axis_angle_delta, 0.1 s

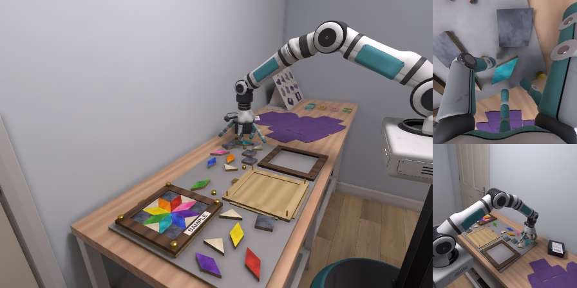R 714 -144 47, 0 0 -100, 4 -100 0, 64, tips 0 -40 146, 113 -36 129, 24 32 146, -23 32 146, -113 -36 129. Base. Camera 296 937 520, 43 -81 -40, -89 -46 -3

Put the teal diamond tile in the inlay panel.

position: 0.0 0.0 -1.6; rotation: -0.22 -0.97 0.06 0.1; gripper: 4.5; thumb: 0.0 1.1 0.0; index: -0.1 0.0 0.0; middle: -0.7 -0.9 0.0; ring: 0.7 -0.9 0.0; little: 0.1 0.0 0.0
